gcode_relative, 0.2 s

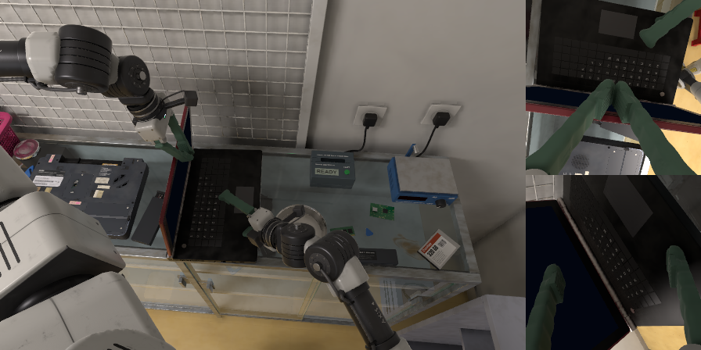R 426 295 1035, -8 81 -58, 6 -58 -82, 122. L 393 434 1196, 20 -18 -96, -67 -74 0, 0. Camera 235 -55 1850, 34 42 -85, 76 -65 -1

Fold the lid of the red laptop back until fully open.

T1 G91 G1 X-0.5 Y0.5 Z0.0 A0.0 B0.0 C0.0 S124.0
T2 G91 G1 X-12.8 Y11.6 Z2.2 A-1.9 B-2.0 C0.4 S0.0
